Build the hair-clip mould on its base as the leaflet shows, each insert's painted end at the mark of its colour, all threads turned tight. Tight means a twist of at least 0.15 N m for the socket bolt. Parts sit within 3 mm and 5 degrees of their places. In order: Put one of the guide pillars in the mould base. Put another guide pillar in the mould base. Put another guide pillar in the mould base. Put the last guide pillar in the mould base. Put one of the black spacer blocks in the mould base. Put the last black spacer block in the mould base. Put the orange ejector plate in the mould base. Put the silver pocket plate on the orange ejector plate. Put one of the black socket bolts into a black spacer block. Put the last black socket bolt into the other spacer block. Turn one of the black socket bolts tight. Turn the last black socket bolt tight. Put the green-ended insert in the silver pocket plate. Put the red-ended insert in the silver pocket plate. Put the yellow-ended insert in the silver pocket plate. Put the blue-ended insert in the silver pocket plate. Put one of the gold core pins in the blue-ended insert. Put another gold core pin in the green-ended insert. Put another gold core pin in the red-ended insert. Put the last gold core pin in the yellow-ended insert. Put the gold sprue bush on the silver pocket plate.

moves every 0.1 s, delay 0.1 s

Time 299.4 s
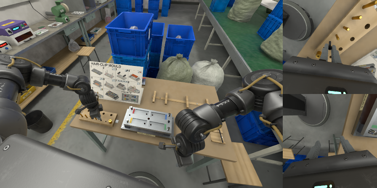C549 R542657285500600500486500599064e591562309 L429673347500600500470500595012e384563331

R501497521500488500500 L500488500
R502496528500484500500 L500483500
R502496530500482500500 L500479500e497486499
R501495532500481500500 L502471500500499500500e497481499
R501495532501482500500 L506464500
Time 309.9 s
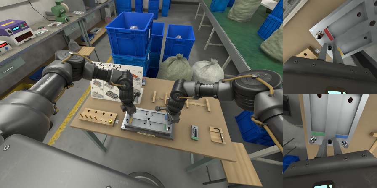C549 R544668337500600500465500594020e585561311 L480668350500600500571500430020e427570347

R500500499500442500500e494490502 L500500500500442500500
R500499500500441500500e499496500 L500500500500442500500
R500500499500441500500 L500500500500441500500
R501500500500442500500e500499500 L501500499500442501500e501502500
R500500500500442500500e502502499 L500499500500441501500e502497501
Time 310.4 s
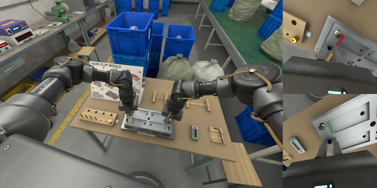C549 R544667337500600500401500516020e583557312 L480668350500600500597500526020e425574346

R500500500500442500500e500500500 L501499500500442500500
R500500500500442500500e500499500 L500500500500442500500e500499500
R500500500500442500500e501501500 L500500499500442500500
R500500500500441500500e501500500 L500499500500442500500e500500500
R500499500500441500500e500499500 L500500499500442500500e501497501
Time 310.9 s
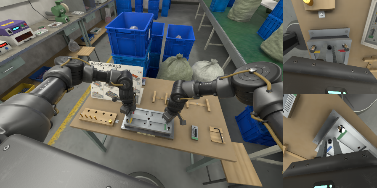C549 R544667337500600500436501423020e583558311 L481668350500600500527500596020e426574346

R500499500499442500500e500502500 L500499500500441500500
R500500499499442500500e501501500 L500500500500441500500e500499500
R500500500500442500500e501500500 L500500500500442500500e500499500
R500500500500444500500 L500500500500442500500
R500500500500450500500 L500499500500444500500
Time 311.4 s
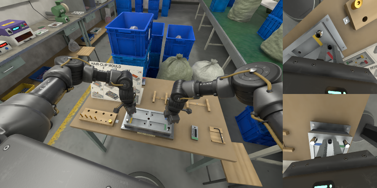C549 R544668337500600500534500406020e583557312 L480668350500600500430500572020e426574346

R500500500500469500500 L499500499500461500500
R500500499500488500500 L500500499500480500500e499500500
hold
L501499500500498500500
hold
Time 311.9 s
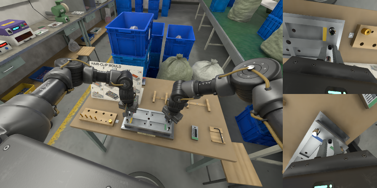C549 R544668337500600500566500425020e581555312 L480668350500600500405500531020e425575346

L500500500
hold
hold
R500500500
hold
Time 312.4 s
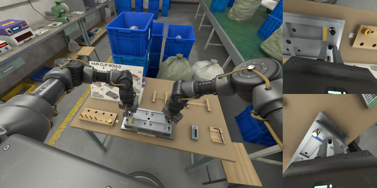C549 R544668337500600500566500425020e581555312 L480668350500600500405500531020e425575346

hold
R499500500500508500480 L500500500500508500480
R499500500500518500500 L500500500500518500500
R500500500500534500500 L500500500500535500500
R501500500500549500500 L501500499500549500500
R501501500500556500500 L500500499500556500500e503489503
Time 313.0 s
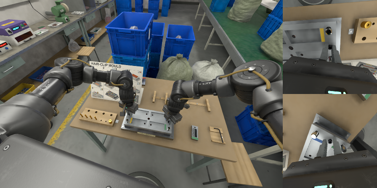C549 R544668337500600500536500407020e584559311 L481668350500600500422500562012e426574346

R500500500500558500500 L500500500500558500500
R500500499500558500500 L500500500500558500500
R499500500501559500500 L500499500500559500500
R499500500501558500500 L500499500500558500500e506487503
R499500500500558500500 L500499500500559500500
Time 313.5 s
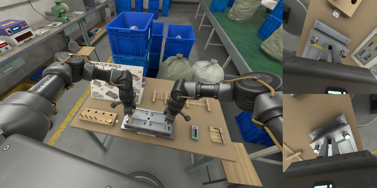C549 R544668337500600500437500422012e588568309 L480668350500600500514500599012e428568348

R499500501500558500500 L500499501500558500500
R499500501500558500500 L500499501500558500500
R499500501501558500500 L500499501500558500500e506489502
R499500501501558500500e502506498 L500499501501558500500
R500500501500558500500e501502499 L500499501501558500500
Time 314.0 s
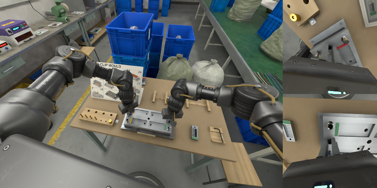C549 R544668337500600500401500514012e590575307 L480668350500600500592500539012e431563349

R500500501500559500500e500500500 L501499502500559500500
R500500501500559500500e501501499 L501499502500559500500e503494501
R500500501501558500500e500498500 L501499502500558499500
R500500501501558500500e500499500 L501499502500558499500e499499500
R500500500500558500500e500498500 L502499501501558499500e499500501
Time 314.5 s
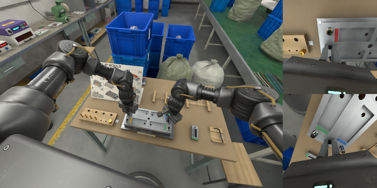C549 R544668337500600500463500593012e590575307 L480668350500600499580500439012e433560349

R500500500500558500500e500501500 L502499501501558499500
R500500500500559500500e500501500 L502499501500559499500e499500500
R500500500500559501500e501499500 L502499501500559500500
R500500500500559500500e500500500 L502499501500558499500e498503499
R500500500500558500500e499502500 L502499500500558499500
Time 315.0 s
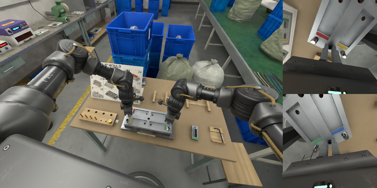C549 R544668337500600500561500579012e590575307 L480668350499600500488500401012e433559349

R500500500500557500500e501502499 L502499500500558499500e497504499
R500500500501552500500 L502499500500559500500
R500500500501543500500 L502499500500555499500
R500500500500526500500 L502499500500536499500
L502499499500515500500
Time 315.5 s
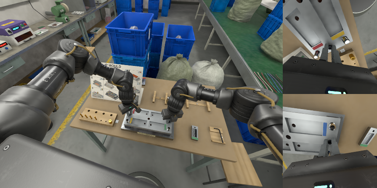C549 R544668337500600500600500502012e590578306 L480668350500600500410500456012e434559349

hold
hold
R500500500500492501510 L502499499500492500510
R500500500500482501508 L502499499500482499508
R500500500500465500500e499489503 L502499499500464499500
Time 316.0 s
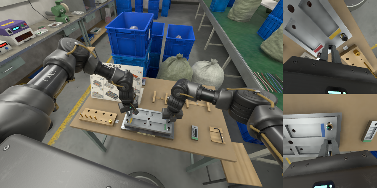C549 R544668337500600500600500506012e590577306 L480668350500600500411500455014e434559349

R500500500500451500500 L499499500500450500500
R500499500500443500500 L499500500500443500500
R499499500500442500500 L499500500500442500500
R499499500500441500500e496483504 L500500499499441500500
R500500499500441500500 L500499500500441500500
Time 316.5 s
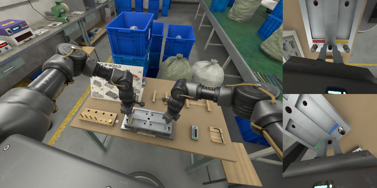C549 R544668337500600500557500582020e589570309 L481668350500600500480500402020e430565348

R501500500500442500500 L500500500500442500500
R500500500500442500500e495483503 L500500500500442500500
R500499500500441500500 L500500500500441500500
R500499500500441500500 L500500500500441500500
R500500499500442500500e491485504 L500500500500442500500
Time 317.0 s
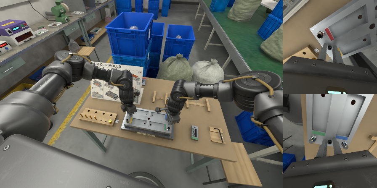C549 R544668337500600500458500591020e585562311 L480668350500600500575500434020e426571347

R500500500500442500500 L500500500500442500500e497508498
R500499500500442500500e496491501 L501499500500441500500
R501499500500442500500e501499500 L500499499500441500500e502501500
R500500499500441500500e502503499 L500500499500442501500e502499501
R500500500500441500500e500501500 L501500500500442501500
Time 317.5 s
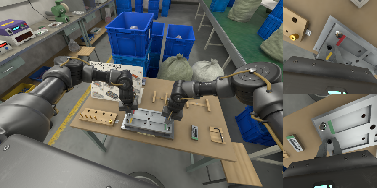C549 R544668337500600500400500510020e583558311 L480667350500600500595500531020e426573347

R500500500500441500500e501501500 L501500500500441500500e501499500
R500499500500442500500e501501500 L500500500500441500500
R500500500500442500500e500499500 L500499500500441500500
R500500500500442500500e500499500 L500500499500442500500e499500500
R500500500500442500500e500499500 L500499500500442500500e500497501
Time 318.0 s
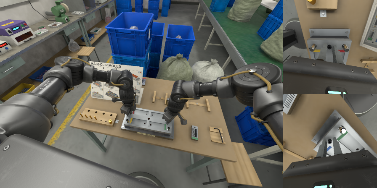C549 R544668337500600500441500419020e583558311 L480667350500600500521500598020e426574346

R500499500500441500500e500499500 L500499500500442500500e499499500
R501499500500442500500e500499500 L500500500500442500500e499499500
R500499500500443500500e501501500 L500500500500441500500
R500500499500449500500 L500500500500441500500e499504499
R500500500500459500500e497496501 L500500499500445500500
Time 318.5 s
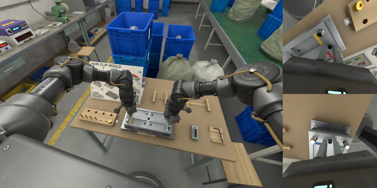C549 R544668337500600500539501408020e583558311 L480667350500600500426500567020e425574346

R500500500500476500500 L500499500500464500500
R500500499499491500500 L499500499500485500500
L500500500
R500500500
hold
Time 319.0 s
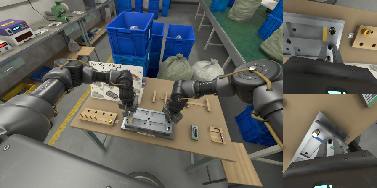C549 R544667337500600500564500423020e582557312 L480667350500600500405500530020e425576346

hold
R500500500501508500480 L500500500500508500480
R500500500501518500500 L500500500500518500500
R500500500500534500500 L500499500500535500500
R500500500500549500500 L501499500500549500500e504489503
R500500500500557500500 L501499500500557500500
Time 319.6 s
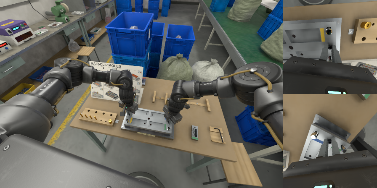C549 R544668337500600500534500406012e584560311 L480667350500600500421500561012e425573346

R500500500500558500500 L500499500500558500500
R500500500500558500500 L500499500500558500500
R500499500500559500500 L500499500500559500500
R500499500500559500500 L500499500500559500500e505488503
R500499500500559500500 L500499500500558500500
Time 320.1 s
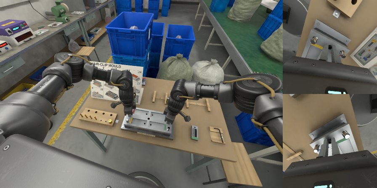C549 R544668337500600500436500423012e588569309 L480667350500600500513500599012e427569348

R500499500501558500500 L500499501500558500500
R500499500501558500500 L500499501500559500500e505489502
R499499500500558500500e502509497 L500499501501558500500
R499499500500559500500e500503499 L500499501501558500500
R499499500500559500500e500499500 L500499501501559500500
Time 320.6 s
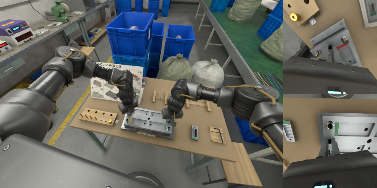C549 R544668337500600500401500516012e590575307 L480668350500600500592500539012e430563349

R499499500500558500500e500499500 L501499501500558499500
R499499500500558500500e499497501 L501499501500558499500
R499499500500558500500 L501499501501558499500e504494501
R499499500500558500500e502500499 L501499501501559499500e501499499
R499499500500558500500e501498500 L502499501500558499500e498503498
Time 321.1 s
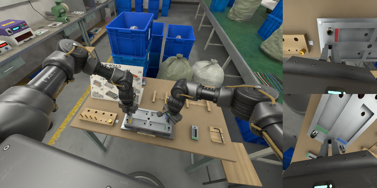C549 R544667337500600500464500593012e590575307 L480667350500600500580500440012e432559349

R499499500500559500500e500496500 L502499501500559499500
R499499500501559500500e501498500 L502499501500558499500e499502500
R499499500501559500500e500500500 L502499501500559499500
R499499500500558500500e500500500 L502499501500558499500e499502499
R499499500500558501500e501501499 L502499500500558499500e500501501
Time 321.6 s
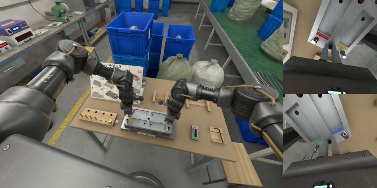C549 R544668337501600500563499578012e590575307 L480668350500600500488500401012e433559349

R499499500501557501500e502498500 L502499500500558499500
R499499500501552500500 L502499500500558499500
R499499500500543500500 L502499500500554499500
R499499500500526501500 L502499500500536500500
L502499500500515500500
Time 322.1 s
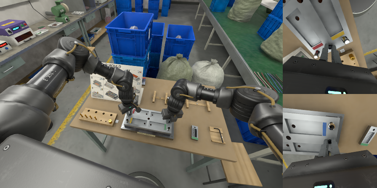C549 R544668337501600500600499500012e590577307 L480668350500600500411500455012e435557349

hold
L501499500500500499500
hold
hold
R500499500500492500510e499494502 L501499500500492500510
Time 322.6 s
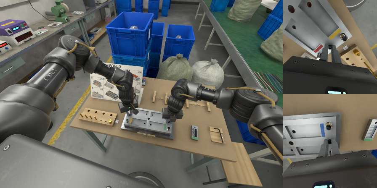C549 R544668337500600500600500496012e590577306 L480668350500600500408500461012e435556350

R500499500500481500508 L501499500500481500508
R500499500500464500500 L501500500500464499500
R500499500500451500500 L500501499500451500500
R499499500500443500500e497485504 L500500500500443500500
R500499500500442500500 L500499500500442500500
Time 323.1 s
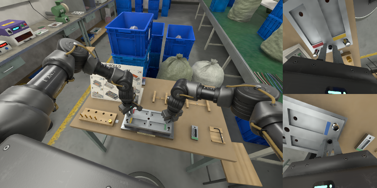C549 R544668337500600500587500550020e589571308 L481668350500600500442500418020e432561349

R501500500500441500500 L500499500501441500500
R500500500500442500500e493484505 L500500499500442500500
R500500500500442500500 L500500499500442500500e494510498
R500499499500442500500 L499500500500442500500
R500499499500442500500 L500500500500442500500
